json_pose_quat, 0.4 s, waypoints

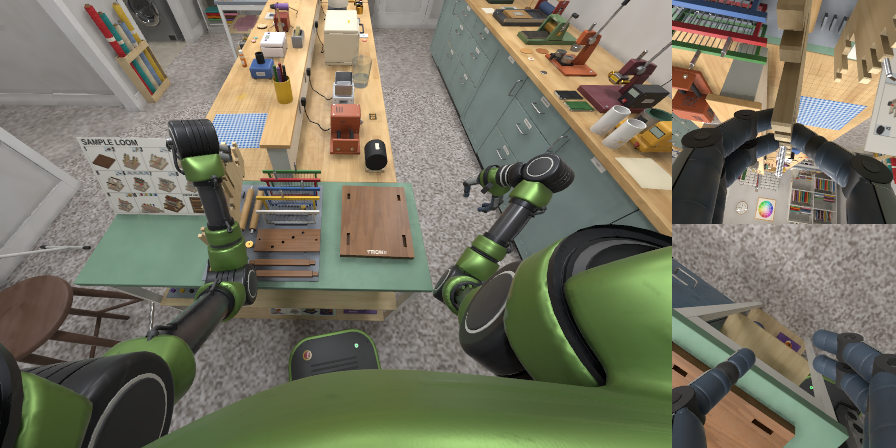R 478 -554 175, 14 -11 -98, -86 -50 -6, 46, tips 0 -32 146, 12 31 147, -12 31 147. L 682 241 305, 64 -15 -75, 14 99 -8, 4, tips 0 11 143, 12 -10 146, -12 -10 146. Base. Camera 102 -12 779, 51 -9 -85, -17 -99 0
{"right": {"position": [0.478, -0.554, 0.175], "rotation": [0.014, 0.862, -0.499, 0.087], "gripper": 0.046, "thumb": [0.000, -0.032, 0.146], "index": [0.012, 0.031, 0.147], "middle": [-0.012, 0.031, 0.147]}, "left": {"position": [0.682, 0.241, 0.305], "rotation": [0.345, 0.053, 0.935, -0.063], "gripper": 0.004, "thumb": [0.000, 0.011, 0.143], "index": [0.012, -0.010, 0.146], "middle": [-0.012, -0.010, 0.146]}, "base": [0.000, 0.000, 0.000]}

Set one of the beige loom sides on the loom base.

{"right": {"position": [0.477, -0.555, 0.175], "gripper": 0.047}, "left": {"position": [0.674, 0.072, 0.351], "rotation": [0.371, 0.047, 0.923, -0.096], "gripper": 0.000, "thumb": [0.000, -0.016, 0.128], "index": [0.012, 0.014, 0.133], "middle": [-0.012, 0.013, 0.134]}}
